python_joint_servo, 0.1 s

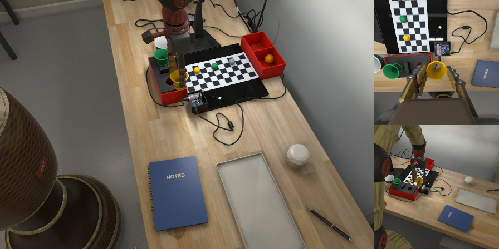R joints -30 27 31 80 -1 41 8, 577 308 161, 1 -1 -100, 38 -92 1, 54. Torso joints 262. Base. Camera 665 -321 836, -6 55 -83, 100 9 -1
arm.servo_j([-0.517, 0.476, 0.543, 1.396, -0.018, 0.717, 0.139])
arm.gripper.move(0.054)
torso.move(0.262)
base.move(0.000, 0.000, 0.000)

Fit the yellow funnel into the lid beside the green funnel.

arm.servo_j([-0.589, 0.472, 0.548, 1.404, -0.006, 0.712, 0.201])
arm.gripper.move(0.052)
